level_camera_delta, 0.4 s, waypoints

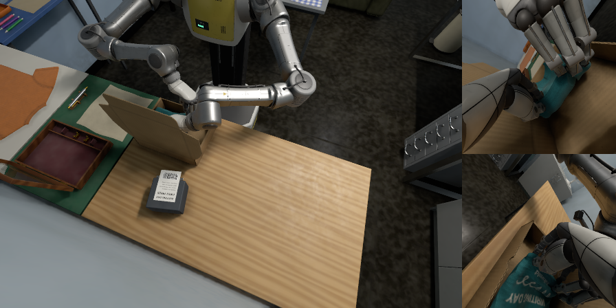R -170 727 526, -16 94 -30, 91 1 -43, 0, tips 18 47 133, 26 63 136, 4 62 137, -12 54 131. L -218 737 421, -33 92 -22, 86 19 -47, 1, tips 18 -46 133, 26 -63 137, 7 -64 137, -11 -55 132. Base. Camera 812, 1 90 43, 100 -1 0

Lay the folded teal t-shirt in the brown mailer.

R508507496500500500500t506540475i494471486m502483491r500500500 L507506496500500500499t505462477i493532485m499518491r500501499 B500500500
